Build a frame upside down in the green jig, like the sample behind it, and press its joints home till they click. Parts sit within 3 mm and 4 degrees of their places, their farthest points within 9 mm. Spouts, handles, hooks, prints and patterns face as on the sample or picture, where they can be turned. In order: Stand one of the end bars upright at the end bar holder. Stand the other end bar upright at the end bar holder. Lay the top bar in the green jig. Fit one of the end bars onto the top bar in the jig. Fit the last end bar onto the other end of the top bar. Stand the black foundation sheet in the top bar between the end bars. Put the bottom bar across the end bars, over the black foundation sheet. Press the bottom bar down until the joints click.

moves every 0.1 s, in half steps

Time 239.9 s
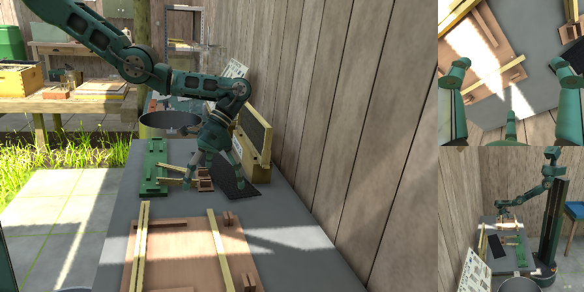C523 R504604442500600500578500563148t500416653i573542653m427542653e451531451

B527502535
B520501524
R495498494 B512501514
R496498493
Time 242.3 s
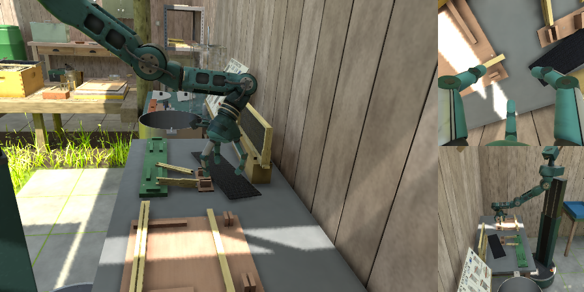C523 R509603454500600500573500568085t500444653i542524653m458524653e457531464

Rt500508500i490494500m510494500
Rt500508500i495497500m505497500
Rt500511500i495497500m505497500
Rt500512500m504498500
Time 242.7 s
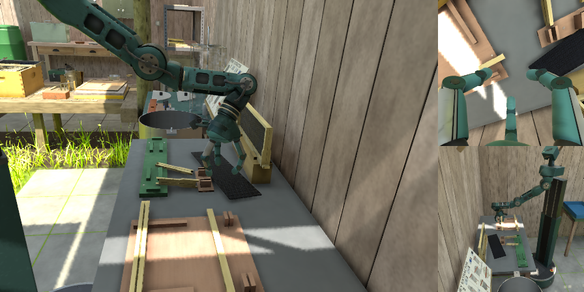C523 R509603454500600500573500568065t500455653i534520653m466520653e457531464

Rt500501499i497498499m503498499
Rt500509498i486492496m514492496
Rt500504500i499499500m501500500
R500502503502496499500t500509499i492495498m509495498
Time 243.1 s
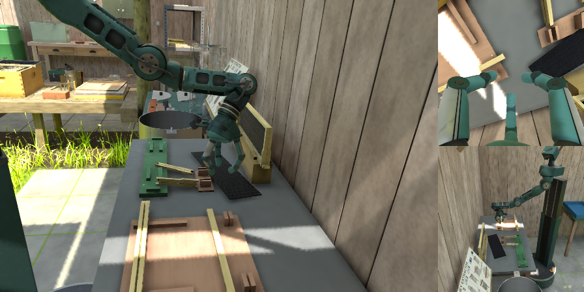C523 R509603454500600500573500568048t500463652i526515651m474515651e457531464

R499504511502492499500t500501501i506503502m494503502
R496508524503486500500m495503501
R493514539504480499500
R491520549506472501500
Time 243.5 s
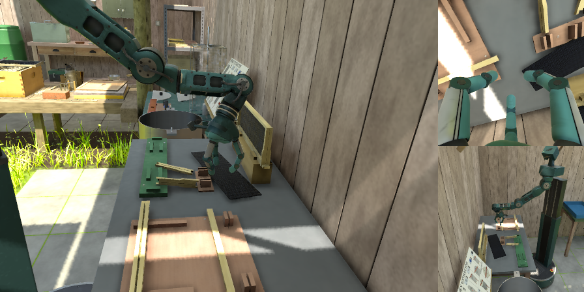C523 R508605459500600502566498575054t500464653i530518653m470518652e455534466

R489520559507466499500
R485520561507464499500
R483522561506464501500
R483520558506464501500
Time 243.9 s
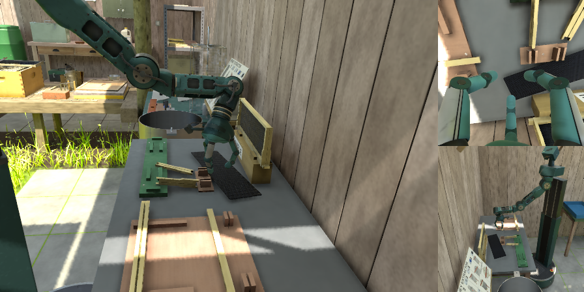C523 R504610474498600507541494591056t500464653i531518653m469518653e450539472

R479520556506464501500
R478518555506464501500
R474518553507464502500
R472518551504464502500
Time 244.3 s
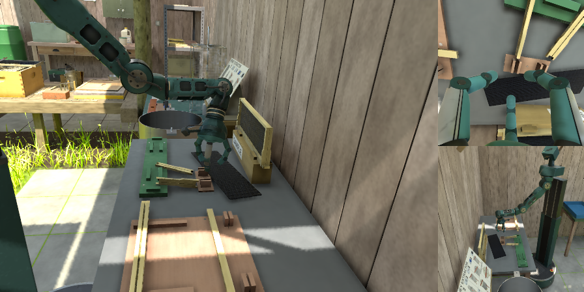C523 R500614484495599511519491598056t500464653i531518653m469518653e443544477

R471518550504464502500
R470516545504464502500
R469516544504464502500
R467514542501464502500
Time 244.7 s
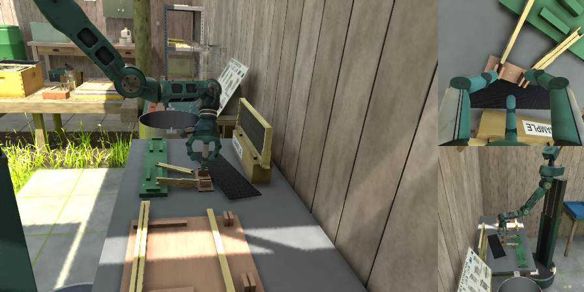C523 R492618496490599511488488599056t500464653i531518653m469518653e437549481

R466514541501464502500
R466514538501464502500
R464514535501464502500
R463512533501464502500
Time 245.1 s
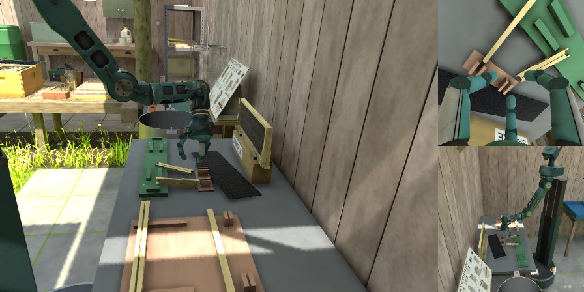C523 R485621504487599508462487592056t500464653i531518653m469518653e429552483

R461510532501464502500
R463510530498462501500
R463510528498462501500
R463510525498464501500
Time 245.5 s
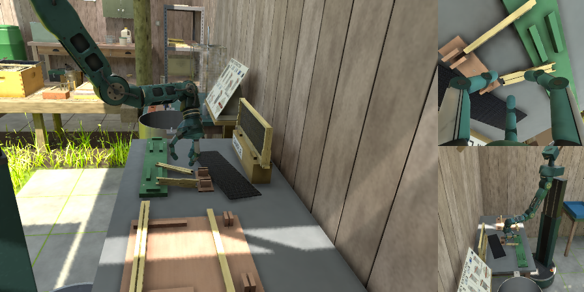C523 R477623509484599504441487579056t500464653i531518653m469518653e422556484

R464510522498464501500
R467506519497466500500
R469506515497470500500
R476504512498478501500
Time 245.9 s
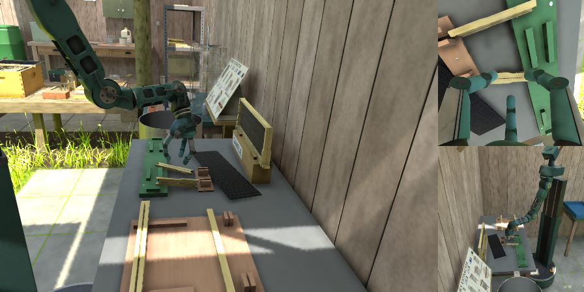C523 R469625514484599497421489561056t500464653i531518653m469518653e415559484

R484504508500486500500
R491502505500492500500
hold
hold
hold
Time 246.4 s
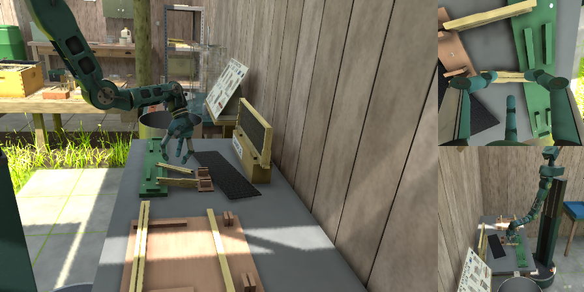C523 R468625515484599496418489557056t500464653i531518653m469518653e413560483

hold
R500508500
R499518498
R496530498503502500500
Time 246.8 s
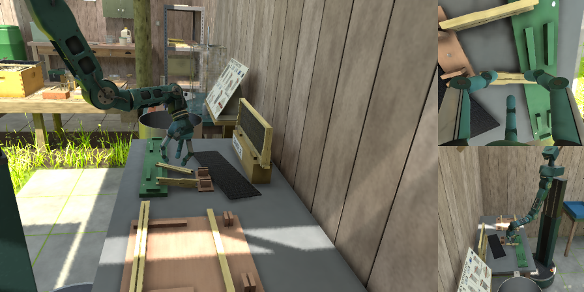C523 R468628514484599496418489557056t500464653i531518653m468518653e413559483

R493538498
R492536496
R495530497
R497520500
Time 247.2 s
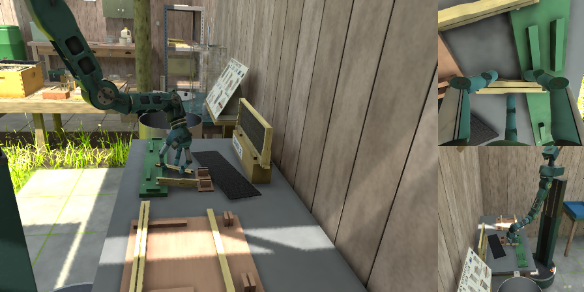C523 R466635514483599497419488557056t500464653i531518653m469518653e413560483

R498510501
R500504500
hold
hold
Rt500506500i495497500m504497500
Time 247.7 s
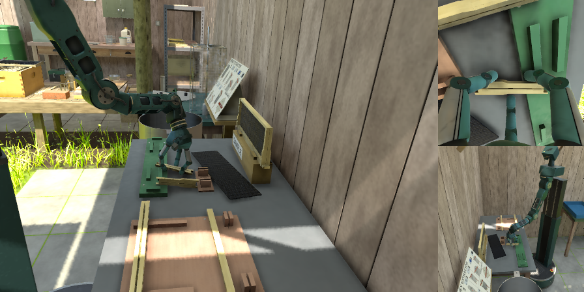C523 R466636514484599497419488557055t500464653i531518653m469518653e414559483

hold
Rt500506500m504497500
Rt500506500i494497500m504497500
Rt500506500i494497499m504497500
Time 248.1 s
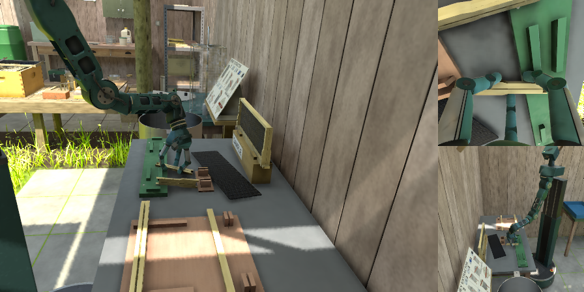C523 R466635514483599497419488557044t500472653i529516653m474515653e414559483

Rt500506500m504497500
Rt500506500i494496499m502499500
Rt500500499m500500499
Rt500499499
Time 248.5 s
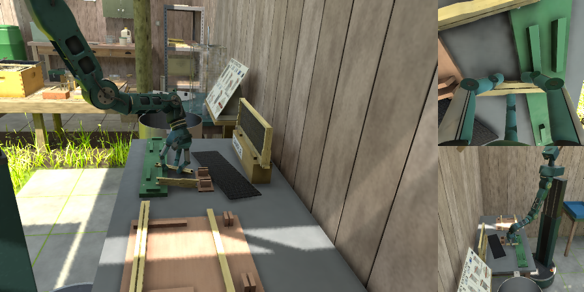C523 R466635514483599497419488557039t500475653i525515653m474515653e414559483

Ri495497500
hold
R501504502i495497499m499500500
Ri494496499
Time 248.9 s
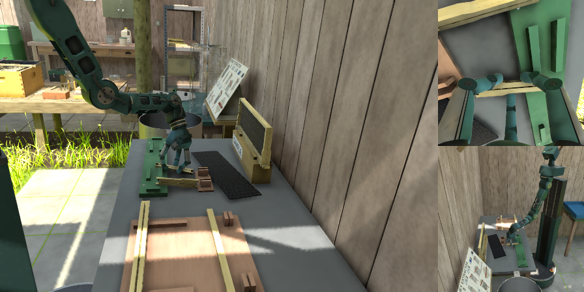C523 R466635514483599497419488557039t500474652i525514653m475515652e414559483

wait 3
Ri494496499
hold
hold
Ri494496499
hold
Ri494496499
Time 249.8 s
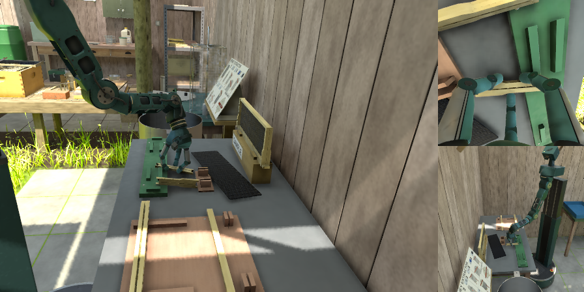C523 R466635514483598497419488557038t500474652i523513653m474515652e414559484

Ri493496499
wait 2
Ri492496498
hold
Ri494497499
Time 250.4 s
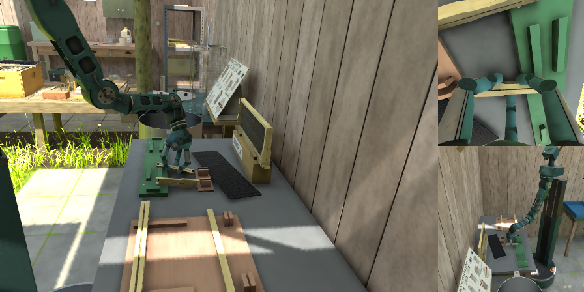C523 R466636514483599497419488557034t500474652i517510653m474515652e414559483

Ri495497500m499500500
hold
Ri495497499
Ri494497499
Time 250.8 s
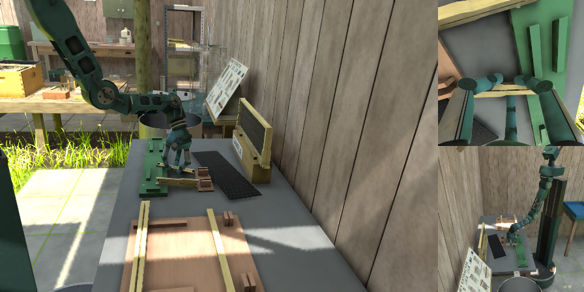C523 R466636514484599497419488557032t500474652i513508653m472516652e413560483

Ri494497499
Ri494497499m500500501
Ri494497499m500500501
Ri494496499m501500500
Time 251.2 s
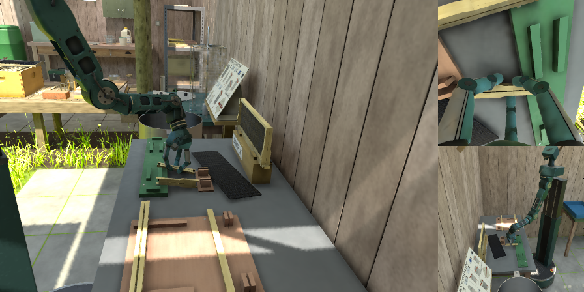C523 R466636514484599497419488557030t500474652i509505653m471517653e413560483

Ri497498499m503498499
Rt500504499i494496496m508495497
Rt500508497i489494492m513493495
Rt500509496i487493491m515491494
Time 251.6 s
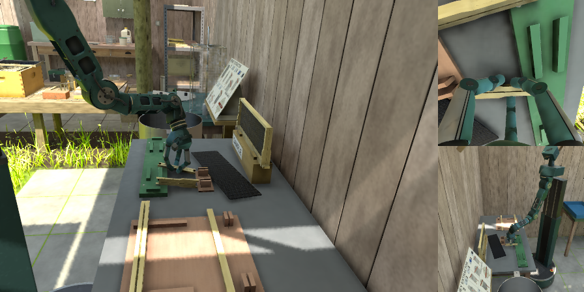C523 R466636514484599497419488557023t500480650i506504652m471517653e413560483

hold
Rt500503499
hold
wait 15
R500496500
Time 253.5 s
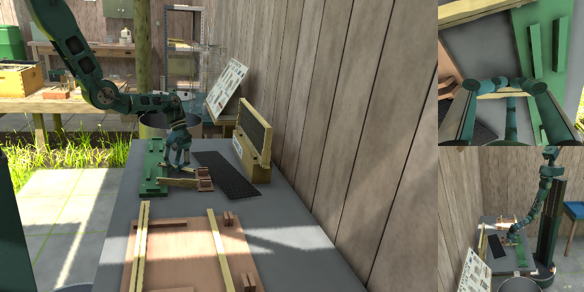C523 R466636514484599497419488557020t500484649i506503651m471516652e413560483

R500490500
R500482500
R500472500
R500464500
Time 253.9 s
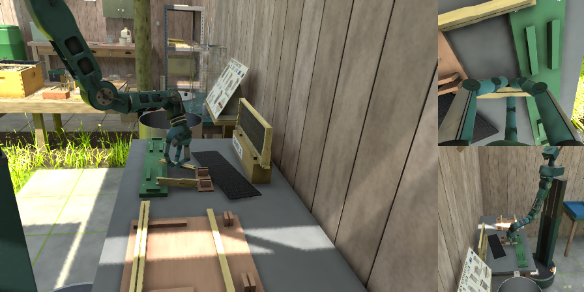C523 R466632514484599497419488557020t500484649i505503651m471516652e413560483

R500462500
R500468500
R500478500
R499488498
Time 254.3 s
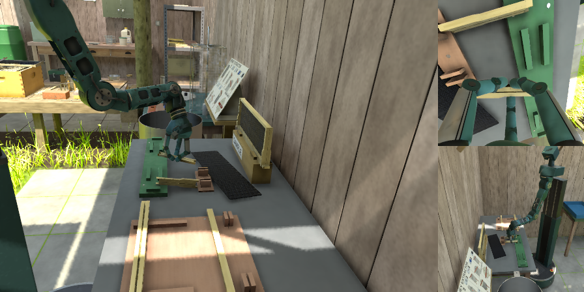C523 R466625514484599497419488557020t500484649i505503651m471516652e412560482

hold
R500498500
hold
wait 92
R500500500504504502500
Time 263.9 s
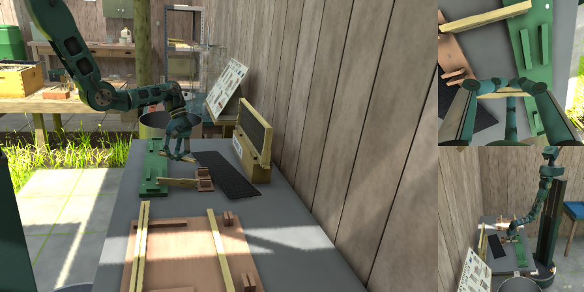C523 R466624514484599497419488557020t500484649i505503651m471516652e412560482

R500500500508506504500
R500500500514510504500
R498498501518516506500
R498496501524522507500
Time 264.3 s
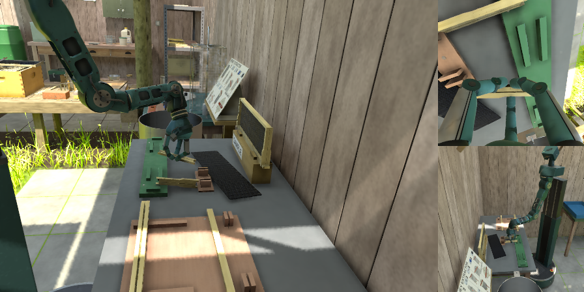C523 R466625514481598506423481561020t500484649i505503651m471516652e412561480

R500494503528524508500
R500494503528526508500
R500494503528528508500
R501492504526528507500
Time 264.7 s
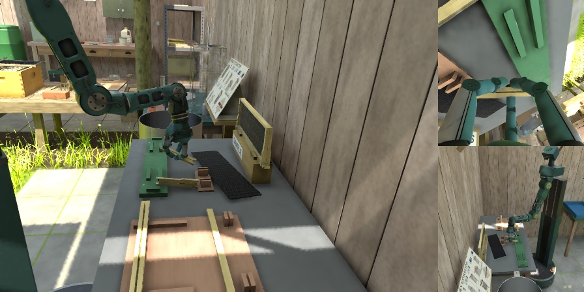C523 R466623516479592532439462569020t500484649i505503651m471516652e411562475

R504492505526526507500
R507490505526526507500
R508490504526528507500
R508488501524530507500
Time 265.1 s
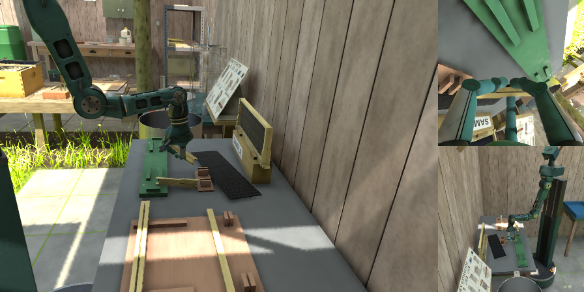C523 R467621517483583553456445571020t500484649i505503651m471516652e409563471

R511488501524530507500
R513488500525530505500
R514488499525528505500
R514488499524528507500
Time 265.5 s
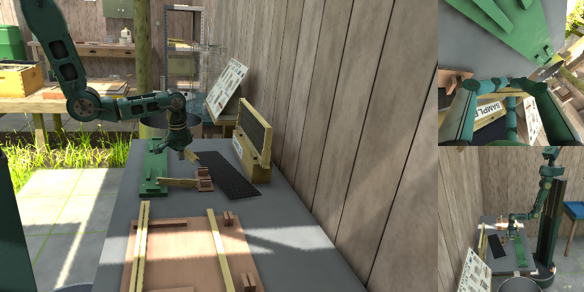C523 R470618518493571570474431568020t500484649i505503651m471516652e407564467

R517486496524530507500
R519488495524530507500
R519488492524530504500
R521488491524530504500
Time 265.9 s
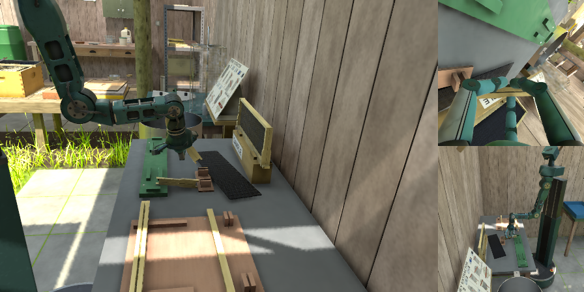C523 R475615517508557581492419558020t500484649i505503651m471516652e404565465

R521488488524532507500
R523488484524532507500
R524488483522530505500
R525490480522530505500
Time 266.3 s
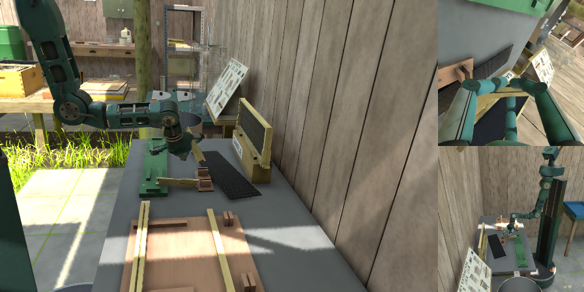C523 R479612515523545586506411545020t500484649i505503651m471516652e401566463

R523492478522532505500
R524492475522532505500
R524492473522530505500
R524494470522530505500
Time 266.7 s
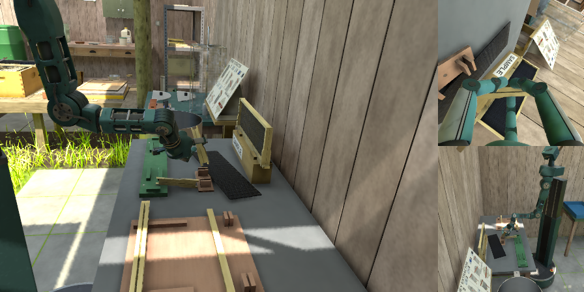C523 R485609509542532585518405527020t500484649i505503651m471516652e398566461

R525496467522532505500
R525498464522532505500
R522498461522532505500
R521500459522532505500
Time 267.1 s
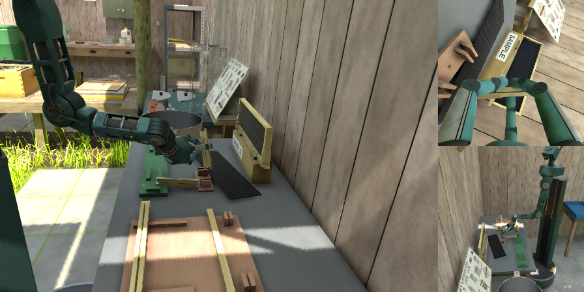C523 R491608502560520577525403505020t500484649i505503651m471516652e396566460

R520502458522532505500
R520502455522530505500
R517506452522530505500
R516508450522532505500
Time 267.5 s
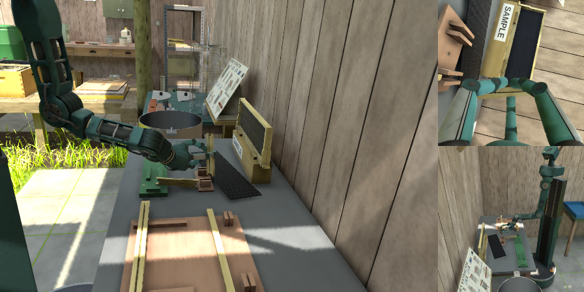C523 R497609490578510562528406480020t500484649i505503651m471516652e394566460

R515510449522532505500
R512512449521530503500
R509514448521530503500
R507522455518526503500
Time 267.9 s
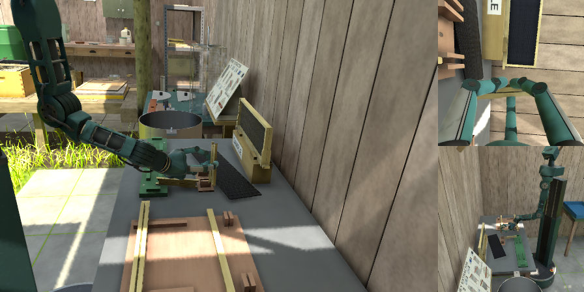C523 R500611479590504543523412459020t500484649i505503651m471516652e393566459

R505528465515520503500
R505532478508512501500
R504534489504506502500
R502526496
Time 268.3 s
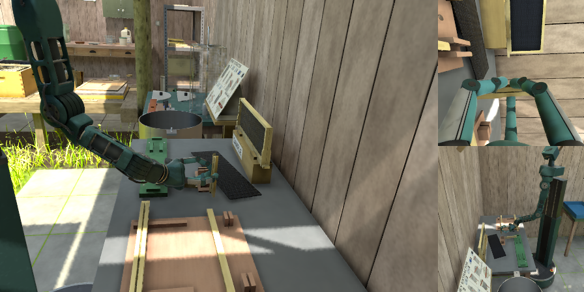C523 R501618473594502534520416450020t500484649i505503651m471516652e396566458

R500518500500500500500
hold
hold
hold
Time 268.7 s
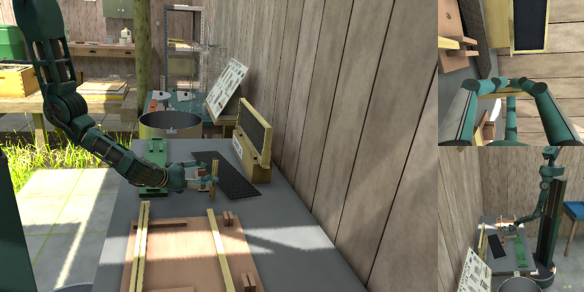C523 R501620473594502534520416450020t500484649i505503651m471516652e398566458

hold
Rt500499501i491495495m513492496
Rt500498501i493496496m511494496
Rt500497501i494497497m510494497
Rt500496502i495497498m509495498
Ri496498498m508496498
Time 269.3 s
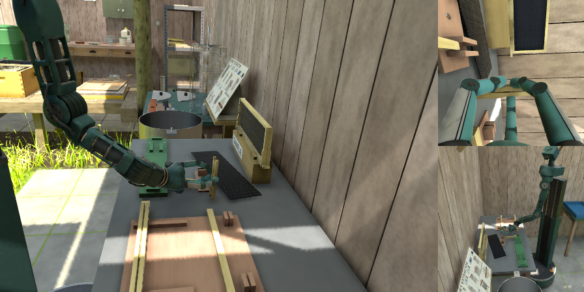C523 R501620473594502534520416450023t500481650i506504652m471517653e398566458

Rt500497501m507496498
Ri496498498
Rm506496498
hold
Ri497498498
